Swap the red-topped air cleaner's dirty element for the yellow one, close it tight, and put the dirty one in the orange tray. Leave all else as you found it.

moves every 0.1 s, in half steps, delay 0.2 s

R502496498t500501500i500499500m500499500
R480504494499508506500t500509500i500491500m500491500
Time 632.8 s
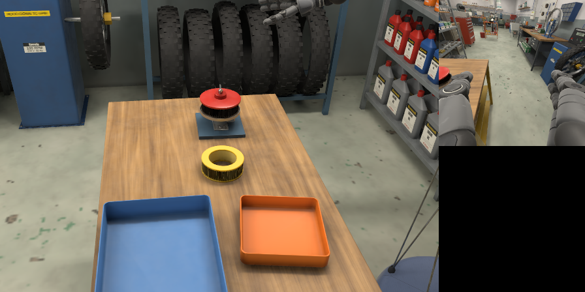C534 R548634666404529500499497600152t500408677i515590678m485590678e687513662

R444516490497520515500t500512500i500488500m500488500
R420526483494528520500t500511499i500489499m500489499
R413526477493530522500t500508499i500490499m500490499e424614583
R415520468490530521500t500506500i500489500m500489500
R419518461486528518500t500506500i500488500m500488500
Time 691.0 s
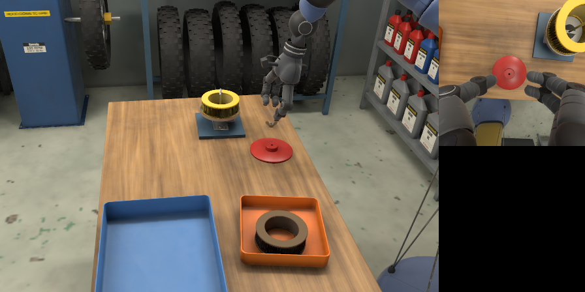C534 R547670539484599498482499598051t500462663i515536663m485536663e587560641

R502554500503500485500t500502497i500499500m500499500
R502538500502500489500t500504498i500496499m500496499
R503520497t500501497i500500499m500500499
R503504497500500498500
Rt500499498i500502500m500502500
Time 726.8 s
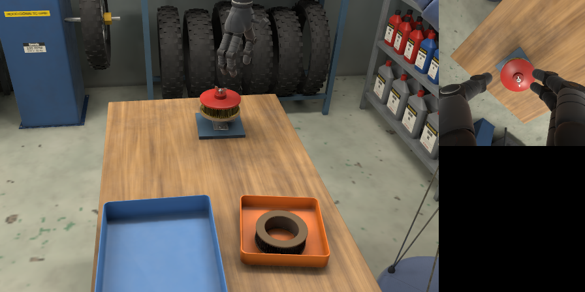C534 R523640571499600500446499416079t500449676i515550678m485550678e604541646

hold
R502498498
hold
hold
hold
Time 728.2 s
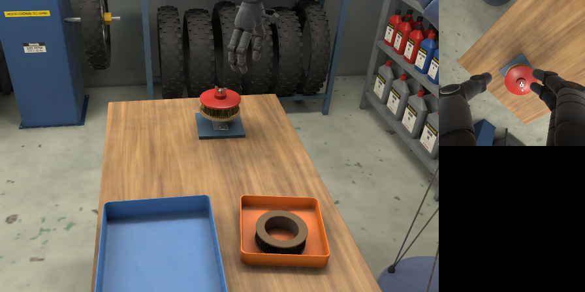C534 R527639571500600500446500416080t500448677i515550678m485550678e606541647

done
